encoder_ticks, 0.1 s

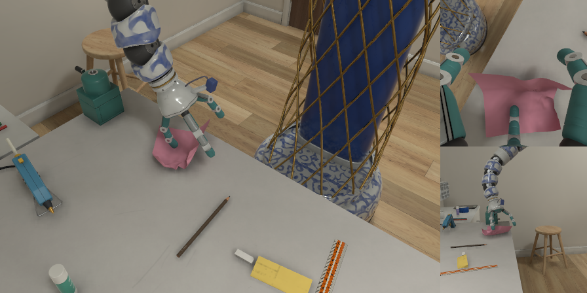R joints 48 23 -29 -8 9 -20 3, 669 -64 47, -23 39 -89, 97 5 -22, 134, tips 0 -76 146, 65 38 147, -63 38 146. Torso joints 734. Camera 1129 370 618, -56 -46 -69, -64 77 1
2597,2312,1720,1962,2154,1824,2085,134,0,-76,146,65,38,147,-63,38,146,734

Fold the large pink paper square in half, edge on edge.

2597,2306,1728,1971,2152,1813,2073,142,0,-72,146,62,36,147,-98,55,125,733
